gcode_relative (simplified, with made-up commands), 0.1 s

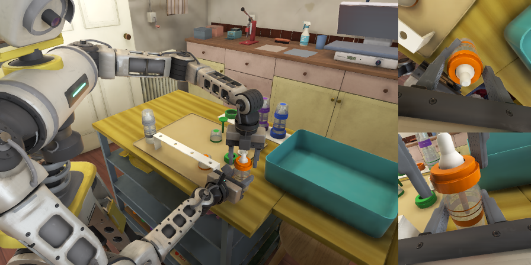R 509 102 55, 72 67 -19, 69 -73 0, 50. L 505 100 111, 0 0 -100, 96 -27 0, 64. Base. Camera 337 -503 603, 4 85 -53, 100 -6 -2

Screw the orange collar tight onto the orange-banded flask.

T1 G91 G1 X0.0 Y0.0 Z0.0 A0.0 B0.0 C0.0 S40.3
T2 G91 G1 X0.0 Y0.0 Z0.0 A0.0 B0.0 C9.4 S59.2
